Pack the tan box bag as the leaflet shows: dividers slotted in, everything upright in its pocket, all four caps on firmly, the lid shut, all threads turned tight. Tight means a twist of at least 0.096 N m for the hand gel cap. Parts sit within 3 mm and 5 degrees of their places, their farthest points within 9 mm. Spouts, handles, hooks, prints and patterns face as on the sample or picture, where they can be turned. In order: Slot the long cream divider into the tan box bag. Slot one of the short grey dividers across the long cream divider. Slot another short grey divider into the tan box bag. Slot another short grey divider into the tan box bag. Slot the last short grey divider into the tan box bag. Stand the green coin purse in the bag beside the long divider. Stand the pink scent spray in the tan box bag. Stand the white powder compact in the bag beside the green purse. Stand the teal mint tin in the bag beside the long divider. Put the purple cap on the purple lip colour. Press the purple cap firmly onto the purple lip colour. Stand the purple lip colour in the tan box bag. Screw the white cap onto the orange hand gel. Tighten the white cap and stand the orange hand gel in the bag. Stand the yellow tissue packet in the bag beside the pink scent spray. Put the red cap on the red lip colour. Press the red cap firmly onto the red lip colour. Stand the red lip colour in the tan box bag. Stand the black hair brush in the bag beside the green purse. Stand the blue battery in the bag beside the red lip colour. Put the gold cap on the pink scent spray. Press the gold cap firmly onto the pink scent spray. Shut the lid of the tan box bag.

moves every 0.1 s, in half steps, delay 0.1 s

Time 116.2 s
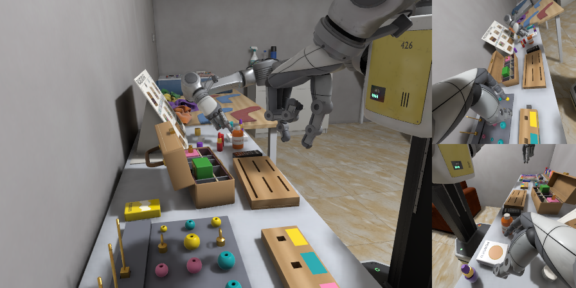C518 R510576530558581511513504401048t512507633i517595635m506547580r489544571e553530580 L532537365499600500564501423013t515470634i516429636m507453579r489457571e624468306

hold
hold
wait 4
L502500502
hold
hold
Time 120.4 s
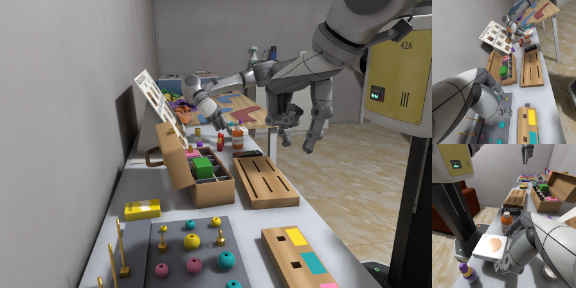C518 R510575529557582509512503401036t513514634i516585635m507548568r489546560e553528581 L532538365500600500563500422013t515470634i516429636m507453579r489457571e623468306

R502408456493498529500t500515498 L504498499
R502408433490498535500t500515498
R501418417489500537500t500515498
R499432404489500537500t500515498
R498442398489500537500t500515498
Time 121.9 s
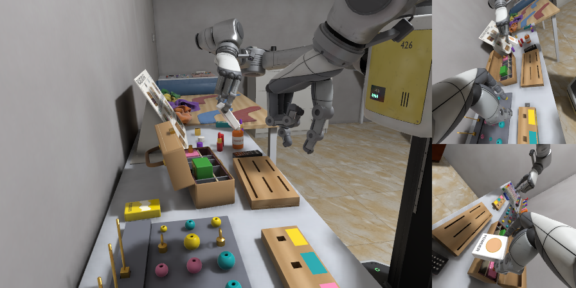C518 R504541454465593489519495402036t513514634i516585635m507548568r489546560e534519560 L533538365500600499563500422013t515470634i516429636m507453579r489457571e623468306

R498514388488498545500t500515498
R497522394490498545500t500515498
R500526413491498541500t499515498
R502528435491498537500t499515498
R501530460493500527500t499515498
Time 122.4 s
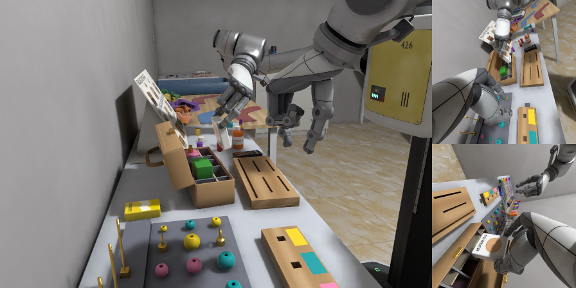C518 R502546427434573481522495403036t513514634i516585635m507548568r489546560e527525544 L532538365500600500563500422013t515470634i516429636m507453579r489457571e623468306

R502530476494500519500t499515498
R502520490t499515498
R502506498499500504500t499515498
Rt499515498
Rt499515498
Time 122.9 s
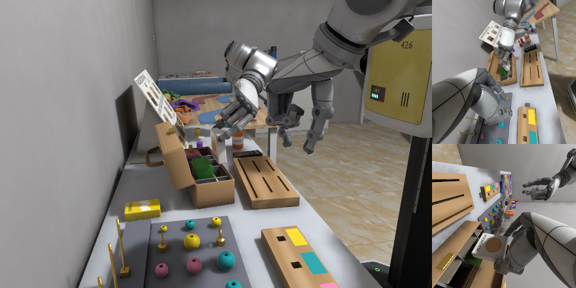C518 R501550422426564479523495403036t513514634i516585635m507548568r489546560e527531541 L533538365500600500563500422013t515470634i516429636m507453579r489457571e623468306

Rt499515498
Rt499515498
Rt499515498
Rt499515498
Rt499515498
R501498504t499515498
Rt499515498
Rt499515498
Rt499515498
Rt499515498
R502500502499500504500t499515498
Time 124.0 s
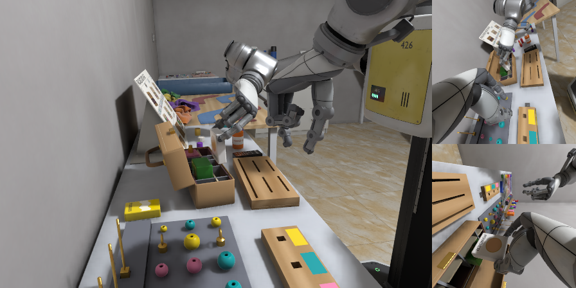C518 R501550423426564479523495403036t513514634i516585635m507548568r489546560e527531541 L533538365500600500563500422013t515470634i516429636m507453579r489457571e623468306

R502504502499500508500t499515498
R504506503497500508500t499515498e510530502
R504504503497500508500t499515498e512538500
R502512502499500506500t499515498e510534500
R502524502499500504500t499515498e513538496
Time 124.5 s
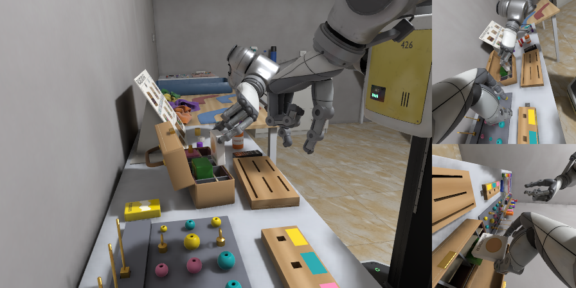C518 R501552423422559478523495403036t513514634i516585635m507548568r489546560e529537542 L533538365500600500563500422013t515470634i516429636m507453579r489457571e623468306

R502532502t499515498e517546495
R502528502t499515498e519546497
R502526502t499515498e516536499
R504530501t499515498e512528500
R502536502t499515498
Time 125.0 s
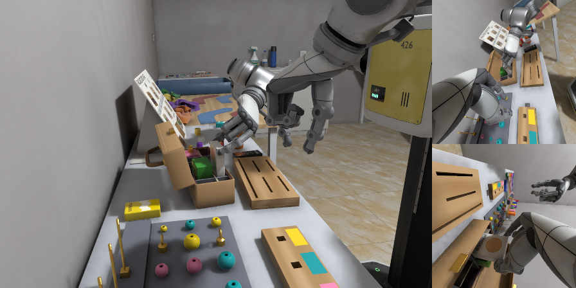C518 R501561423422559478523495403036t513514634i516585635m507548568r489546560e534547541 L533538365500600500563500422013t515470634i516429636m507453579r489457571e623468306

R502536502t499515498
R502534502t499515498
R502530502t499515498
R502524502t499515498
R504516503t499515498
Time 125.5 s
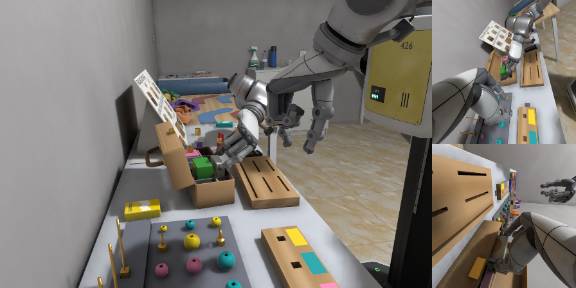C518 R501569423422559478523495403036t513514634i516585635m507548568r489546560e537553542 L533538365500600500563500422013t515470634i516429636m507453579r489457571e623469306

R504508501t499515498e502500502
Rt499515498
R502500502t499515498
Rt499515498
Rt499515498
Rt498515498
Rt498515498
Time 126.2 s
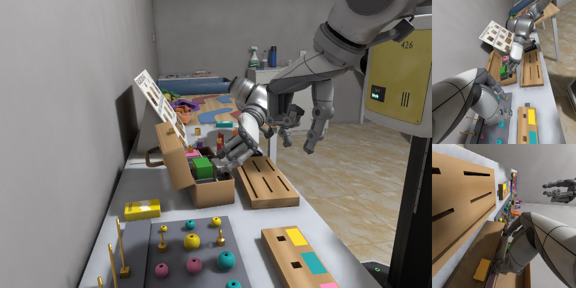C518 R501570423422558478523495403037t513513634i516585635m507548568r489546560e537553542 L533538365500600500563500422013t515470634i516429636m507453579r489457571e623468306

Rt499507500i501493500
Rt500499500i500499500
Ri500501500
hold
Rt500499500i500501500
Ri500501500
Rt499496500i500505500m500500501r500500501
Ri500506500m500499506r500498505
Ri500504500m500498508r500497507
Rt500501500m500499508r500497507
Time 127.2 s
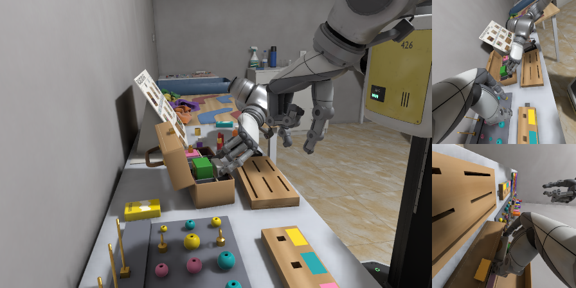C518 R501571423422559478523495403045t512509634i516592635m507547572r489545563e537553542 L533538365500600500563500422013t515470634i516429636m507453579r489457571e623468306

Rt500501500m500500506r500499506
hold
hold
R502478502r500500501
R502456502i500498500m500500501r500500501
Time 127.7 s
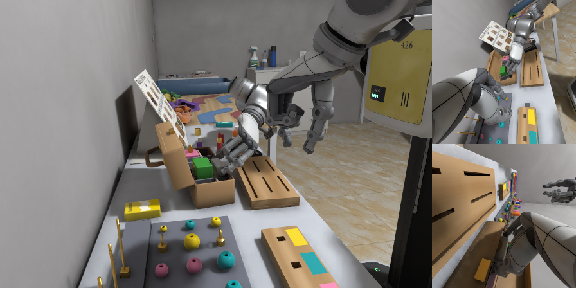C518 R501569423422559478523495403044t512509634i516592635m507547579r489543571e537553542 L533538365500600500563500422013t515470634i516429636m507453579r489457571e623468306

R502442511508496501500t500503500i500495500e473448501
R504442521516490503500i500495500e466422510
R503448537528482503500t500503500i500495500e467404523
R504456554538476503500t500503500
R506464570542472504500
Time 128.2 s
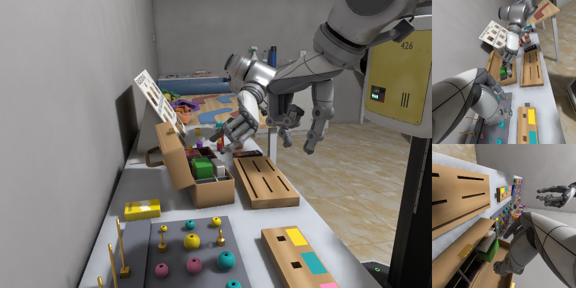C518 R502556430423560480534513407038t512512634i516586635m507547580r489543571e530533546 L532538365500600500563500422013t515470634i516429636m507453579r489457571e623468306

R508474581542472504500t500503500
R508480591542470504500
R508486599544470502500t500502500
R507490605544470502500t500499500i501497500
R509494607542470502500t500504500i501493500m500500498r500500499e528444550
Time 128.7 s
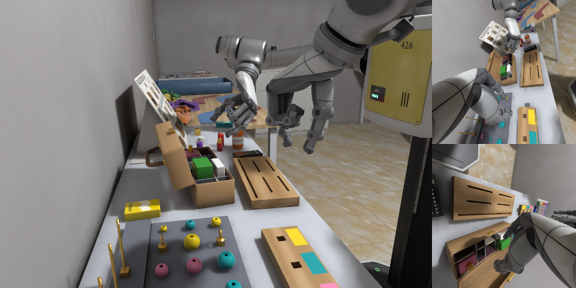C518 R504551453425564484555547431034t513515634i516585635m507547580r489543571e533515560 L533538365500600500563500422013t515470634i516429636m507453579r489457571e623468306

R510498612543470500500t500501500i500501500m500501500r500501500
R510500616543470500500i499503500r500500501
R509504618543470500500m500500501r500500501
R511506618542470502500i500501500
R511508620543470500500
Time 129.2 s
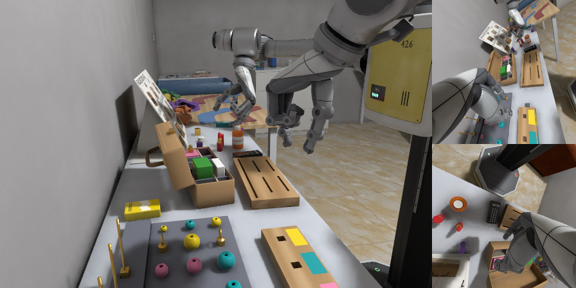C518 R506552483428569488569566470034t513516634i516585635m507547580r489543572e543504574 L532538365500600500563500422013t515470634i516429636m507453579r489457571e623468306

R510510622543468500500
R510510622541468499500
R512514622541468499500
R512516622543468498500
R510516622543468498500
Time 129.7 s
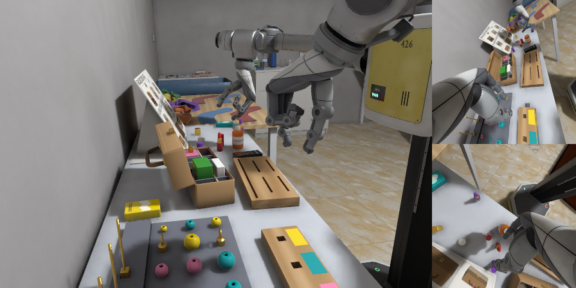C518 R509555514431572492571569516034t513516634i516585635m507547580r489543572e558496587 L533538365500600500563500422013t515470634i516429636m507453579r489457571e623468306

R511518620541466497500
R511520620539466497500
R511522618539466497500
R512522616539466497500
R512522612539466497500
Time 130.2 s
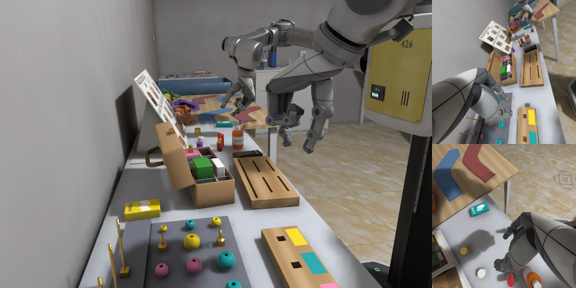C518 R511561545435576497560554559034t513516634i516585635m507547580r489543572e575490596 L533538365500600500563500422013t515470634i516429636m507453579r489457571e623468306

R513526608540464495500
R510526601540464495500
R509528595540464495500
R509528587538464495500
R510530579536464494500
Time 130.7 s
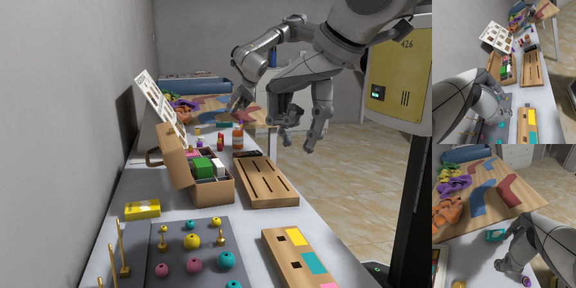C518 R514568571439579502537527589034t513516634i516585635m507547580r489543572e587485600 L533538365500600500563500422013t515470634i516429636m507453579r489457571e623468306

R509528563534468494500
R506526546529472495500
R504524531521478496500
R504524521515484497500
R504514511508492499500
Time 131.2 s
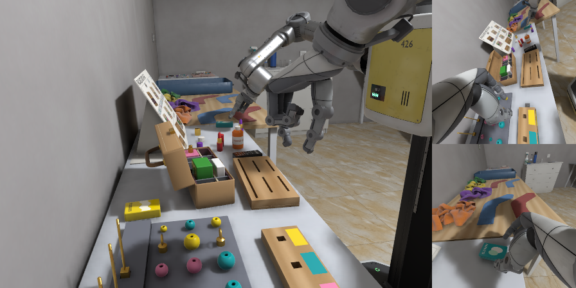C518 R515574582441581505516506598034t513516634i516585635m507547580r489543572e591485600 L532538365500600500563500422013t515470634i516429636m507453579r489457571e623468306

R501506504504498501500
R502500500
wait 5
R502498498
hold
hold
hold
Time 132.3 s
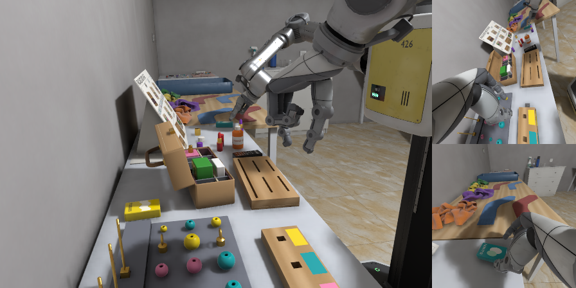C518 R515576583441581506514503599034t513516634i516585635m507547580r489543572e590486601 L532538365500600500563500422013t515470634i516429636m507453579r489457571e623468306

R505516497
R507532497
R504538499
R502534498
R502520498
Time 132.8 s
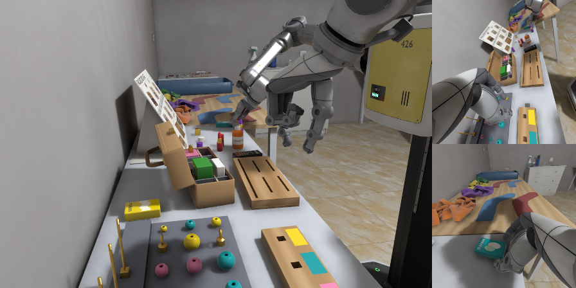C518 R515582582441581506514503599034t513516634i516585635m507547580r489543572e588489601 L532538365500600500563500422013t515470634i516429636m507453579r489457571e623468306

hold
hold
Rt500501500i500498500
Rt501505500i500495500
Rt501508500i500492500
Rt502510500i500490500
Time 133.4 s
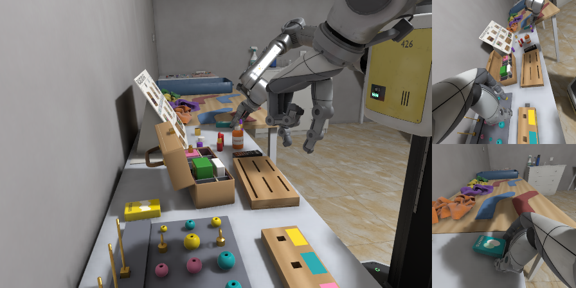C518 R515584582441581506514503599027t514521634i516581635m507547580r489543572e587491601 L532538365500600500563500422013t515470634i516429636m507453579r489457571e623468306

Rt500501500i500497500r500500499
Rt500505499i501493499m500500498r500500498
Rt500511498i501488497m500500496r500500497
Rt501513497i502487497r500500497
Rt501515497i501486497m500500497r500500497
Rt501515497m500500497r500500497
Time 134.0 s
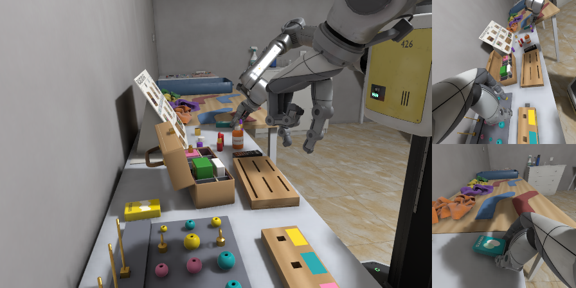C518 R515584582441581506514503599021t514524634i517576635m507547576r489544568e587491601 L532538365500600500563500422013t515470634i516429636m507453579r489457571e623468306

Rt501514497m500500497r500500497
R502486500t501514497m500500497r500500497
R502474500t501514497m500500497r500501497
R502468498t501514497i502486497m500500497r500501497
R502470498t501514497m500500497r500501497
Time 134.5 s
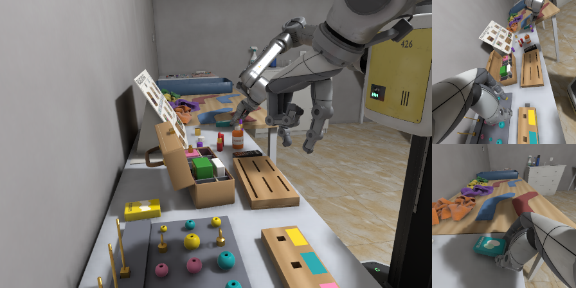C518 R515581582441581506514503599020t514525634i516576635m507547571r489544563e588488601 L532538365500600499563500422013t515470634i516429636m507453579r489457571e623468306

R502480500t501514497m500501497r500501498
R502492500t501514497
Rt501514497m500501499r500502499
Rt501514497
Rt501514497
Rt501514497
R502496498500502500500t500514497
R500484490494508501500t500514497
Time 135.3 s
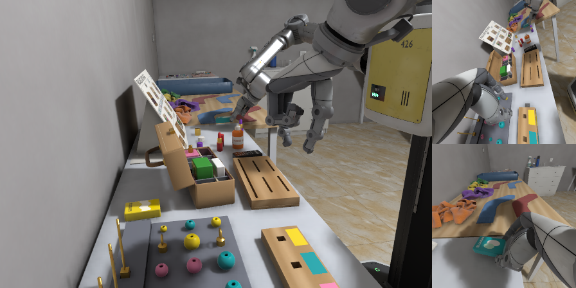C518 R515578582441581506514503599021t514525634i516576635m507548568r489547560e590487601 L532538365500600500563500422013t515470634i516429636m507453579r489457571e623468306

R499472482485516503500t500514497
R498466467477526504500t500514497
R494466452471532505500t500514497
R493466438468534506500t500514497
R491466427466536506500t500514497e465506490
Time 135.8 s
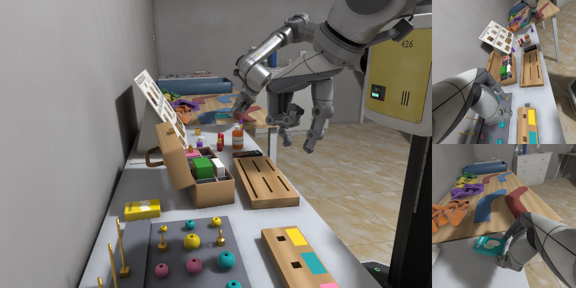C518 R515572575440580504531518593021t514525634i516576635m507548568r489547560e588486600 L533538365500600499563500422013t515470634i516429636m507453579r489457571e623468306

R490468419465536504500t500514497e458510486
R489468413465536504500t500514497e454512486
R490470407465536504500t500514497
R489470403463536503500t500514497
R488472398463536503500t500514497
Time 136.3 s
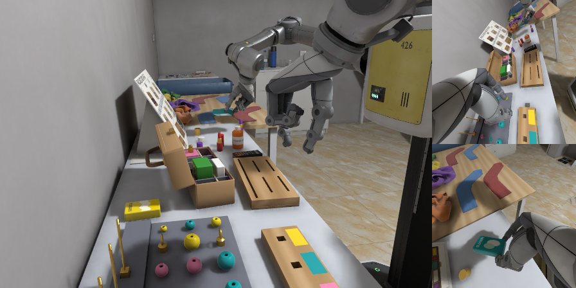C518 R512563552437578500559548565021t514525634i516576635m507548568r489547560e575490596 L532538365500600499563500422013t515470634i516429636m507453579r489457571e623468306

R488474396463536503500t500514497
R489474394463536503500t500514497
R487474394463536503500t500514497
R487476392461534503500t500514497e445516466
R487478392461534501500t500514497
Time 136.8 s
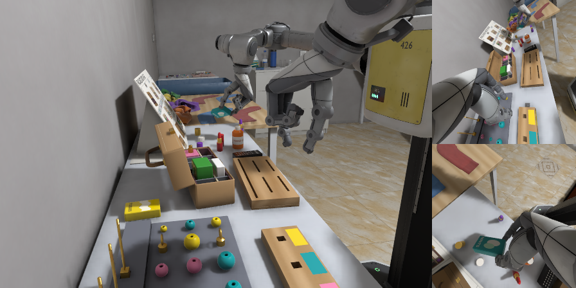C518 R508556524435576496573564524021t514525634i516576635m507548568r489547560e561495588 L532538365500600499563500422013t515470634i516429636m507453579r489457571e623468306

R487478390461534501500t500514497
R487480390461534501500t500514497
R487480390461534501500t500514497
R489482390461532501500t500514497
R489484392459532501500t500514497
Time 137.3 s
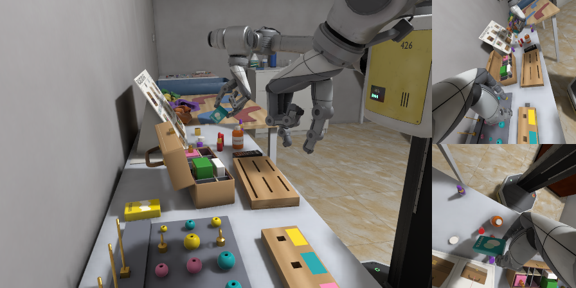C518 R504551496433573492573565479021t514525634i516576635m507548568r489547560e547501578 L532538365500600499563500422013t515470634i516429636m507453579r489457571e623468306

R489486394459532501500t500514497
R488486396459534501500t500514497
R488488396459532501500t500514497
R490490401458532498500t500514497e469530460
R491494405458532498500t500514497e473530460 Le493496503
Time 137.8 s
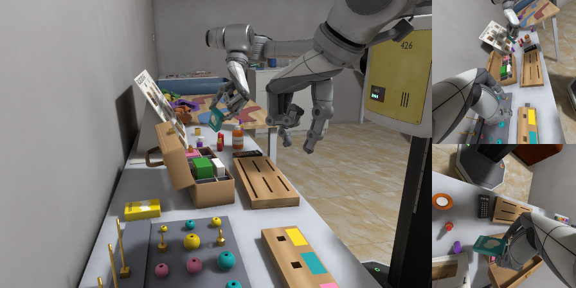C518 R501548468430570488560550438021t514525634i516576635m507548568r489547560e538508567 L533538365500600499563500422013t515470634i516429636m507453579r489457571e623469306

R492496411458532498500t499514497
R491498415458530498500t499514497
R494504422458530498500t499514497
R494504430460530499500t499514497
R496508444464526498500t499514497
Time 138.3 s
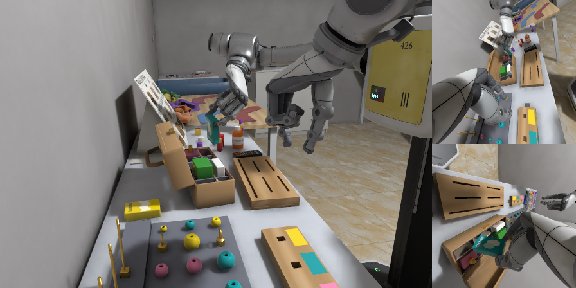C518 R498547448428568484541523412021t514525634i516576635m507548568r489547560e533515560 L533538365500600500563500422013t515470634i516429636m507453579r489457571e623468306

R497510459468522498500t499514497
R499516473474516499500t499514497
R501518484482512499500t499514497e505538495
R501512492490506500500t499514497e503520494
Rt499514497
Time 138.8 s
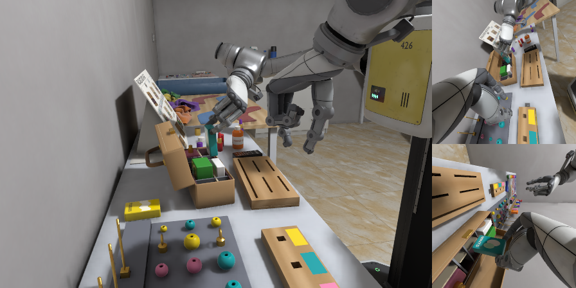C518 R497551437427565481524498403021t514525634i516575635m507548568r489547560e533528555 L532538365500600500563500422013t515470634i516429636m507453579r489457571e623468306

Rt499514497
Rt499514497
Rt499514497
Rt499514497
Rt499514497
Rt499514497
Rt499514497
R504498503t499514497
Rt499514497
Rt499514497
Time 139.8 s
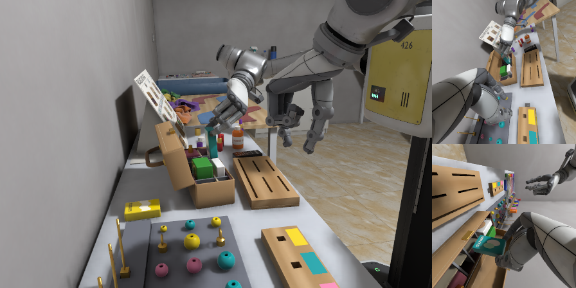C518 R497552437426565481523498403021t514525634i516575635m507548568r489547560e533528555 L533538365500600500563500422013t515470634i516429636m507453579r489457571e623468306

R502498502t499514497
Rt499514497
R502500502500502502500t499514497
R504502503497502506500t499514497
R506504503497500508500t499514497
R508504503497500508500t499514497
R506508503499500508500t499514497
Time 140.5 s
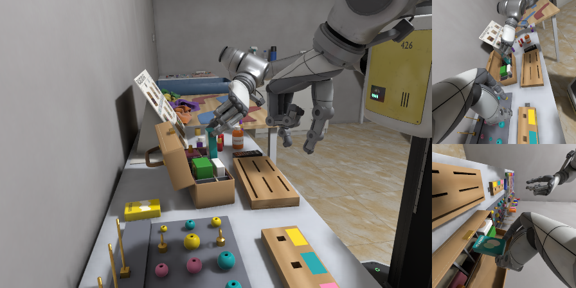C518 R497552437423561480523497403021t514525634i516575635m507548568r489547560e534531556 L533538365500600500563500422013t515470634i516429636m507453579r489457571e623468306

R504518503499500504500t499514497
R502524502t499514497
R502522500t499514497
R502522500t499514497e504510503
R504526501t499514497e504512501
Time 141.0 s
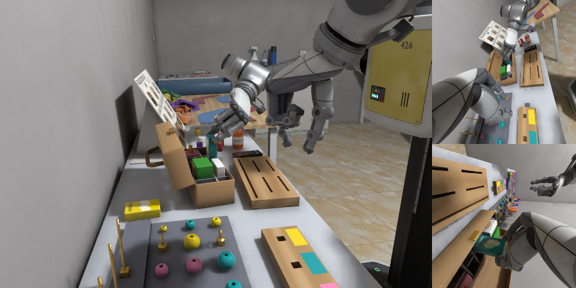C518 R497558437422560480523497403021t514525634i516575635m507548568r489547560e535535556 L532538365500600500563500422013t515470634i516429636m507453579r489457571e623468306

R502528502t499514497e506516501
R502526502t498514497e506516501
R502518502t498514497
R502514502t498514497
R502508502t498514497
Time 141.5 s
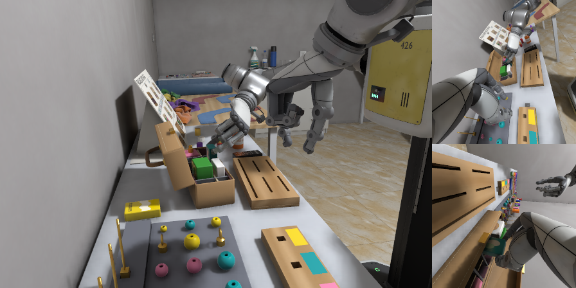C518 R497564437422560480523497403021t514525634i516575635m507548568r489547560e537538557 L533538365500600500563500422013t515470634i516429636m507453579r489457571e623468306

Rt498514497
Rt498514497
Rt498514497
Rt498514497
Rt498514497
Rt498514497
Rt499507499i501493499
Rt500501500i500499500
Rt500499500i500501500
hold
Rt500499500i500501500
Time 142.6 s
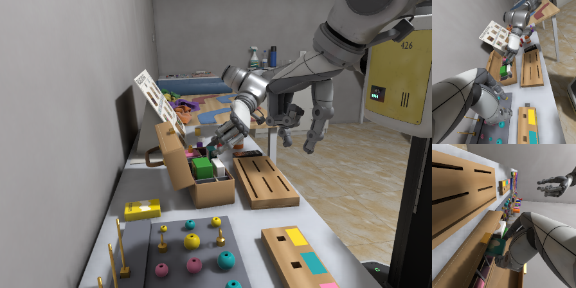C518 R497565437422560480523497403024t514523634i516577636m507548568r489547560e537539557 L533538365500600500563500422013t515470634i516429636m507453579r489457571e623468306

Rt500499500
Rt499496500i500504500
Rt500497500m500499504r500498504
Rm500499506r500499505
Rm500500506r500499506
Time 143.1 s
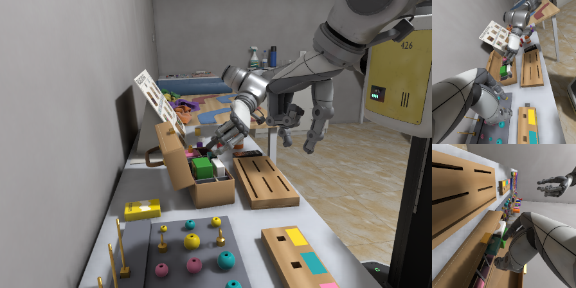C518 R497565437422560480523497403028t514520634i516581636m507547572r489545564e537539557 L533538365500600500563500422013t515470634i516429636m507453579r489457571e623468306

Rm500500507r500499506
Rm500500506
Rr500498504
Rm500500502r500499502
hold
R502490500
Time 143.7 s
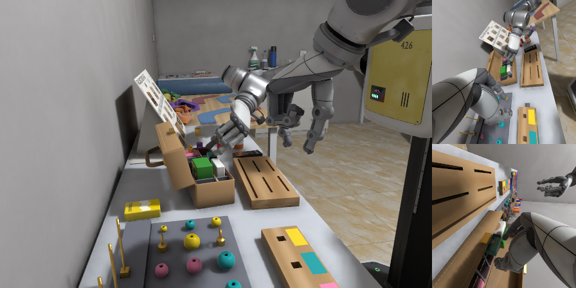C518 R497565437422560480523497403029t513520634i516582636m507547580r489543571e537539557 L533538365500600500563500422013t515470634i516429636m507453579r489457571e623468306

R502476500
R502466500
R502466502
R502474502e493482503
Re494486497
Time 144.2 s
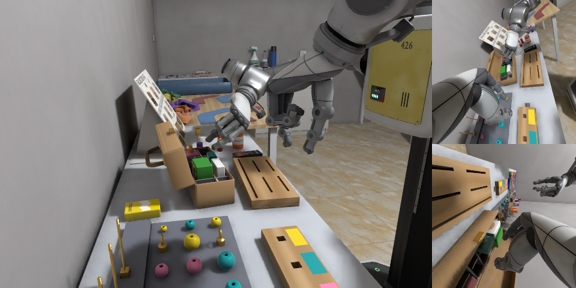C518 R497559437422560480523497403029t513520634i516582636m507547580r489543571e536535556 L533538365500600500563500422013t515470634i516429636m507453579r489457571e623468306

hold
hold
hold
Ri500502500m500500501
Rt499493501i501509501m499501511
Rt497483501i502519501m498513535
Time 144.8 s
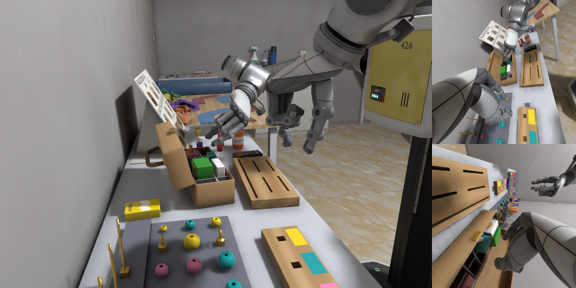C518 R497558437422560480523497403032t513518634i516585636m507547583r489543571e535534556 L533538365500600500563500422013t515470634i516429636m507453579r489457571e623468306

Rt496475500i507524500m498543550
Rt497478498i505518499m500556541
Ri507511498m502550518
Ri504504499m502528503
hold
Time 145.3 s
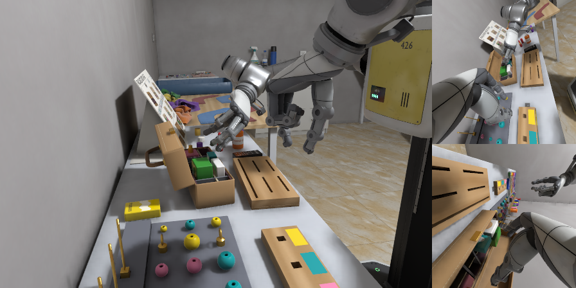C518 R497558437422560480523497403101t509491633i524611635m506606636r489543571e535534556 L533538365500600500563500422013t515470634i516429636m507453579r489457571e623468306

Rt500499500
R501488506499500496500t501505501i500497501m500495500
R497470516498502487500t501509501i500494501m500491500
R492462531500506478500t502511501i500491501m500489500
R488464547501508472500i500491499m500489500
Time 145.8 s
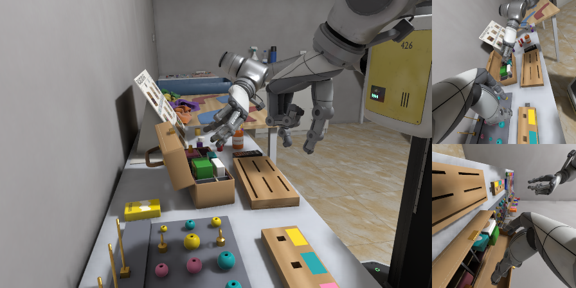C518 R496554440427566481521495402091t510498634i526605636m506604636r489543571e535530558 L533538365500600500563500422013t515470634i516429636m507453579r489457571e623468306

R486474556500508467500i500492499m500489500e512460535
R482484564500508467500i500492499m500489500e518466538
R482492566501508472500t498487497i500491500m500489500
R482498564501508474500i500490500m500489500
R482502564501508474500i500489500m500489500
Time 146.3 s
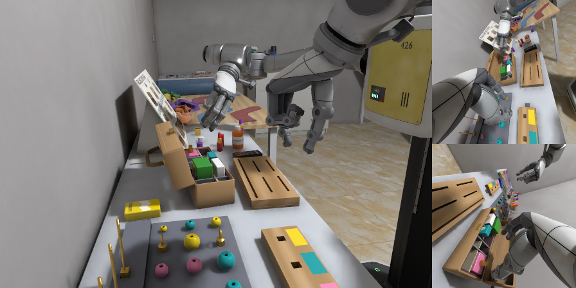C518 R493551456447583486512491401079t509493633i526590635m506586636r489543571e540522568 L533538365500600500563500422013t515470634i516429636m507453579r489457571e623468306

R484506564503508472500i500489500m500489500
R485510562503508474500i500489500m500495500
R483512562503508474500i500495500m500496499
R483516560505510474500i500495500
R483518560505510474500t500507502i500499500m500498500
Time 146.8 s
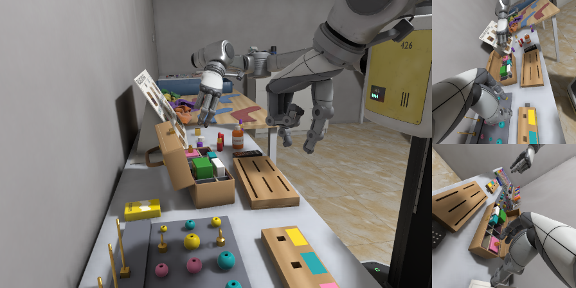C518 R489554473468594491502491400070t509490633i526577635m506575635r489543571e545522574 L533538365500600500563500422013t515470634i516429636m507453579r489457571e623468306

R485522558505510474500t501512502i500498499m500496499r500500498
R486526556505508474500t501505500i500499500m500499500r500500501
R486532554507508475500t501504499i500499500r500500501
R485538550507510475500t501504500
R487540538506510477500t501508500
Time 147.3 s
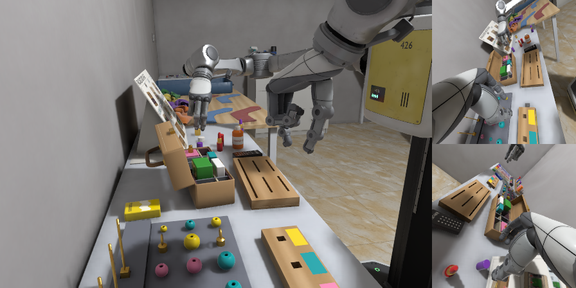C518 R485562488490599497492496400058t510500634i526575635m506574635r489543571e547523576 L533538365500600500563500422013t515470634i516429636m507453579r489457571e623468306

R493540525506508481500t502510500
R498530512504504489500t502511500
Rt502510500
Rt502510500
Rt502511500
